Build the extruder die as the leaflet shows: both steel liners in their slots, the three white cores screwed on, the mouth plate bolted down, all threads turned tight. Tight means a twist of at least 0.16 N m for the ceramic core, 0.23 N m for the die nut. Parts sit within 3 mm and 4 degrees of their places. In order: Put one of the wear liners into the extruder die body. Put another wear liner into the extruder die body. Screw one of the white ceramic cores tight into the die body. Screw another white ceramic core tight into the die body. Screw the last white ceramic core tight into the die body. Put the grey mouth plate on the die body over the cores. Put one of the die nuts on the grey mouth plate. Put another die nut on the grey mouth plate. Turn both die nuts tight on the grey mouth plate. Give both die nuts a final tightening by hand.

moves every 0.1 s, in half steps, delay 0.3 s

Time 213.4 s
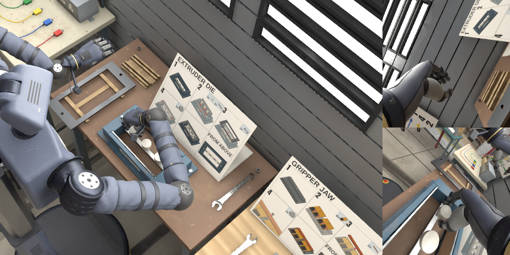C560 R469940493501600500417501556042t515519625i524575625m506575626r490540564l478540558e514887402 L441906562546558567426567494020t515471624i521436625m504436625r488435621l472434609e334856544

R500502497499400501500t500505500i500495500m500494500l501499501
R500500497500440500500
R501500496499478499500t500505500i500495500m500494500
R501502496499498499500t500499500i500495500m500496500
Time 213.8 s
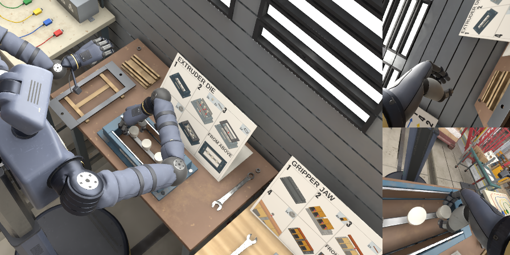C560 R469940494500600500403500477041t515519625i524575625m506575626r490540566l478540559e509883422 L441907562546558567426567493020t515471624i521436625m504436625r488435621l472434609e334856544

R501502496500518500500t500505499i499498500m500497499
R503504497500560500500t501511498i499497499m500495498r500500497l500501498
R503504497500596500500t502517496i499495498m500494497l500500497e526518438
R503502497501610499500r500500497
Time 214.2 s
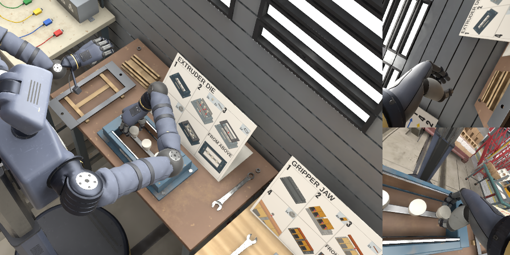C560 R469939494500600500406500465034t515521625i524569626m506569626r490540566l479539559e506882427 L441906562546558567426567494020t515471624i521436625m504436625r488435621l472434609e334856544

R503502497500610500500i499493499m500492498r500500497l501500498
R501502496501604501500t502514497r500500497l501501498
R500502497503598500500m500491497r500500497l501501498e499526451
R501502499503594500500r500500497l500500498
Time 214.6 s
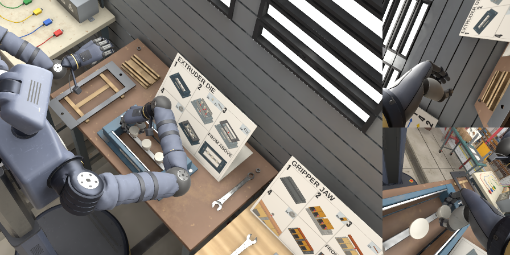C560 R469940494501600499405501530031t515524624i524570625m506570625r490540563l479539557e511885413 L441906562546558567426567494020t515471624i521436625m504436625r488435621l472434609e334856544

R503502497501594501500
R501502496500596500500r500501497l500500498
R501504496500602500500
R501504499501608499500
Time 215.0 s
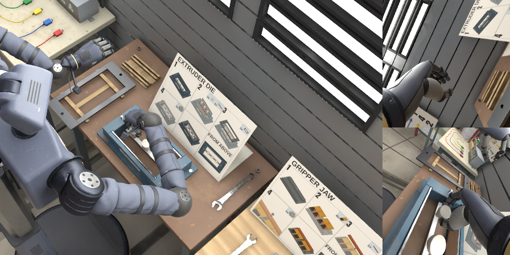C560 R469940494500600500449500586031t515524624i524570626m507570625r490540560l479540554e513890398 L441907562546558567426567494020t515471624i521436625m504436625r488435621l472434609e334856544

R501502499500612497500r499501499l500501499
R503502497499614499500
R503502497499614499500
R501502499500596497500t502514497r500501499l500501499
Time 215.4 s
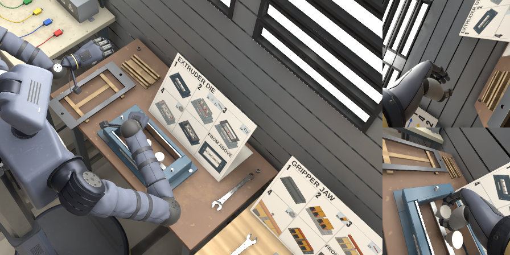C560 R469940493499600500524500597031t515524624i524570626m507570625r490541557l479540552e504902394 L441906562546558567426567494020t515471624i521436625m504436625r488435621l472434609e334856544

R500502497500554497500
hold
Rt502513497i499494498m499493498r500501499
Rt501510498i499495499m499494499
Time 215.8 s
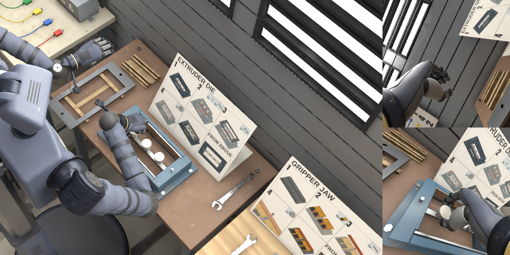C560 R469940493500600501584500554031t515523624i524569626m507569625r490542556l478542551e484915406 L441907562546558567426567493020t515471624i521436625m504436625r488435621l472434609e334856544

Rt501506499i500497499m500496499
R503502497500504500500t500501500i500499500m501499500r500499500
R503502497500488500500t500499500i500501500m501501499
R503502497499442501500t500498500i500502500m500503500e542478489
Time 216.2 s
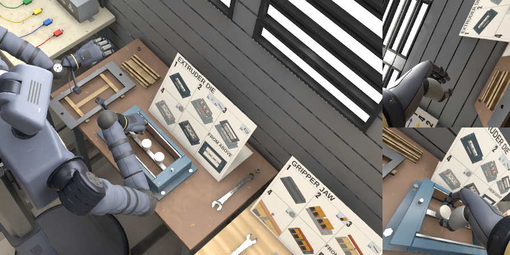C560 R469940493500600500584500554032t516523624i524570625m506569626r490543556l478542551e484915407 L441906562546558567426567494020t515471624i521436625m504436625r488435621l472434609e334856544

R501502499499402501500t500497500i500504500m500504500
R503502497500388500500t500496500i500504500m500504500
R503502497501386501500i500504500r500500502l500499501e576436477
R501502499501388501500t499499500r500499505
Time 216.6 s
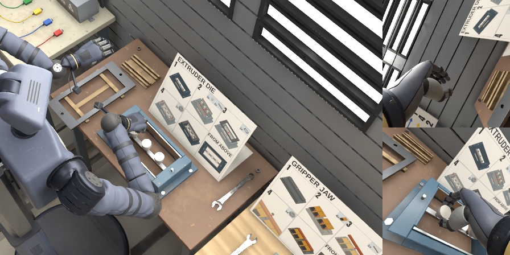C560 R469940494500600499566500575036t516521625i524572626m507572625r490542556l478542551e488913404 L441907562546558567426567494020t515471624i521436625m504436625r488435621l472434609e334857544

R501502499501394501500i500501500l501498505
R501502499500400503500l501499504
R504500499500406503500r500501504
R504500499501408504500l501498503
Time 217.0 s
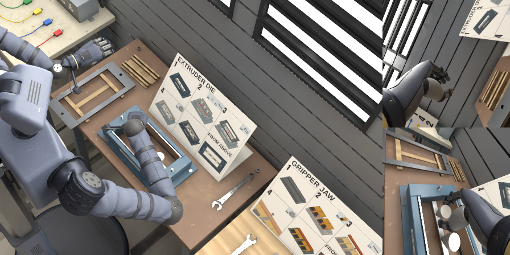C560 R469940493501600499489501599043t515518625i524576626m507575625r490541559l478541552e506899394 L441906562546558567426567494020t515471624i521436625m504436625r488435621l472434609e334856544

R501500499500406503500r500501503l501499503
R500500500500402503500i500499500r500500502
R500502500500394503500
R500502500500388500500r500499501l500500501
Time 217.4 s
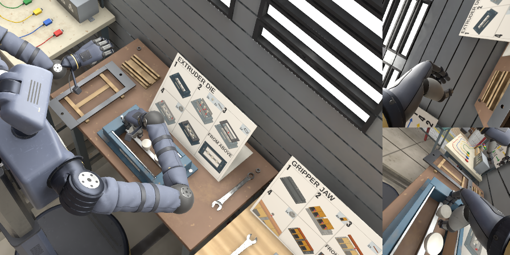C560 R469940493501600500427501568042t515518625i524576626m507575625r490541563l479539557e514887400 L441906562546558567426567494020t515471624i521436625m504436625r488435621l472434609e334856544

R499502499500386500500r500499501l500500501
R499500499499402501500t500506500i500494500m500495500
R500500497499444501500
R501500496499482499500i500494500m500495500
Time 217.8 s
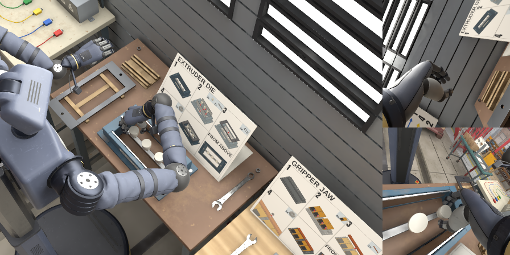C560 R469940494501600501400501495042t515518625i524575626m507575625r490541565l479539559e511884417 L441907562546558567426567494020t515471624i521436625m504436625r488435621l472434609e334856544

Rt500500499i500498500m500495500
R501502496500518500500t501510498i499495499m500496499
R501502499500558500500t502522494i498490497m499491496r500500497l500501498
R501502499500588500500t504533489i498485495m499487494l501500497e524516445
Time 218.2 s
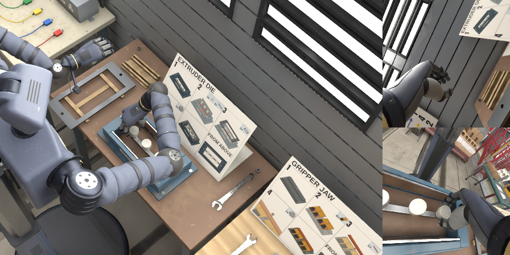C560 R469940494500600500408500461034t515522625i524570626m507570625r490540566l479539559e506881428 L441907562546558567426567494020t515471624i521436625m504436625r488435621l472434609e334856544

R503502497500598500500
R503502497501600501500i498484496m500486495r500500497l501500498
R501502499501600501500l500500498
R501502499500598500500r500500497l500500498
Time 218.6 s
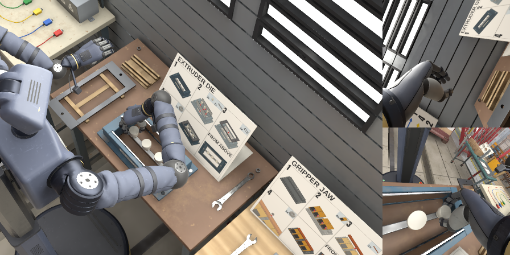C560 R469940494501600499400501506030t514524624i524569625m506569625r490540563l479539557e510884419 L441907562546558567426567494020t515471624i521436625m504436625r488435621l472434609e334856544

R500502497501596499500t504528491i498485496m499486495r500500497l500500498e480546458
R500502497503596500500t504525492i498487496m499488496l500501498e456572465
R503502497501598501500t504524493m499489496r500501497l500501498
R503502497500600500500t504522494i498489497m500490497l500501498
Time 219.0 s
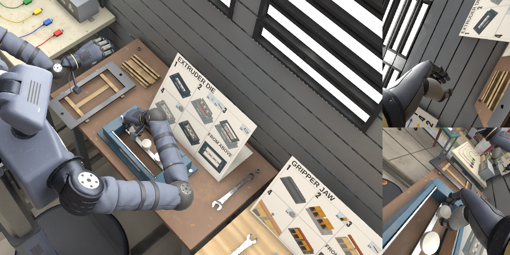C560 R469940494500600499431501572030t514525624i524569626m507569625r491540560l479539555e514887402 L441906562546558567426567494020t515471624i521436625m504436625r488435621l472434609e334856544

R501502499499600499500t504521494r499501498
R503502497500590497500t502514497i499492498m500493498
R503502497501554499500t500504500i500498500m500498500r500500501l500500501
R503502497500510500500t500499500i500501500m500501500
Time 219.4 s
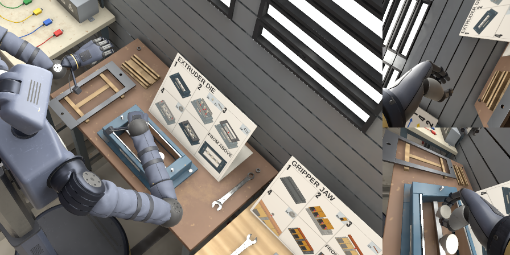C560 R469940493499600500497500600030t514524624i524569625m506570625r491541557l479540552e506900393 L441906562546558567426567494020t515471624i521436625m504436625r488435621l472434609e334856544

R503502497499458499500t500498500i500503500m500502500
R503504497499422499500t500497499i500504499m500504499
R503504497500410500500t500495500i500505500m500505500r500499501l500499501
R501504499499406501500t500496500i500503500r500498503l501498503
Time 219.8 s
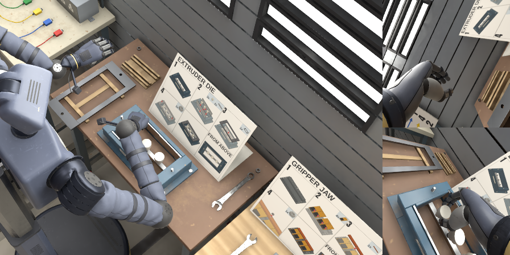C560 R469940493500600500523500597033t515522625i524571626m507571626r490541558l478540553e498907394 L441906562546558567426567494020t515471624i521436625m504436625r488435621l472434609e334856544

R501502499499406501500t500498500m500501500r500498503
R501502499499406501500r500500505l500500504e516464564
R501502499500406503500
R501500499500406503500r500501503l500500503
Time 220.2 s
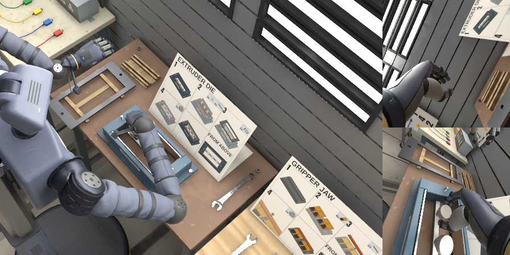C560 R469940493501600500457501590043t515518624i524575625m507576625r491539560l479539554e509896394 L441906562546558567426567494020t515471624i521436625m504436625r488435621l472434609e334856544

R501500499501406501500i499500500
R500502500501418501500t500505500i499494500m500494500r499500502l500500502
R500502500499450501500t500511500i500488500m500488500
Rt500511500
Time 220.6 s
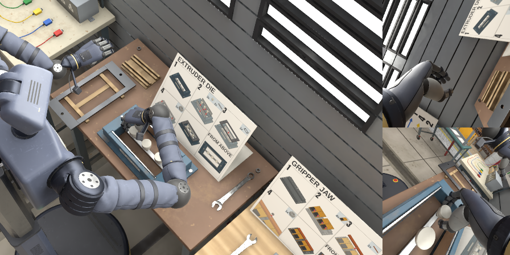C560 R469940493500600500409500542042t515518624i524575625m507575625r491540564l479539558e512889405 L441906562546558567426567494020t515471624i521436625m504436625r488435621l472434609e334856544

Rt500503499i500499499m500500499
R503502494500504500500t501515496i498495498m499497497r500501498l501500498
Rt503527492i498490496m499491495r500500497
Rt504529491i498486496m499487495l501501497
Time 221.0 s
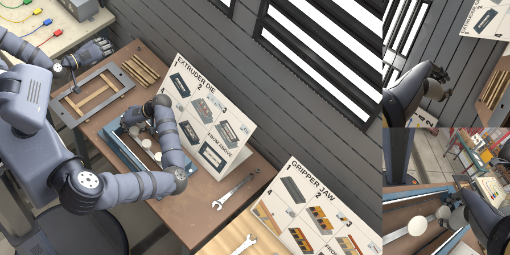C560 R469940494500600500401500512032t515522625i525569626m507568626r490540566l478539560e509887415 L441907562546558567426567493020t515471624i521436625m504436625r488435621l472434609e334856544

Rt504530490i498483495m500484494r500500497l501501497
Rr500500497
Rm500485495l500500498
Rr500500497l500500498
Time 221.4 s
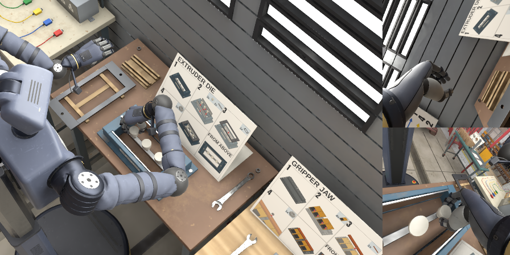C560 R469940494500600500401500513030t514524624i524569625m506569625r490540563l479540557e509887414 L441907562546558567426567494020t515471624i521436625m504436625r488435621l472434609e334856544

R500502497500518500500
R501502499500542500500r500501497l500501498
R501502499500556500500
R501502499500558500500
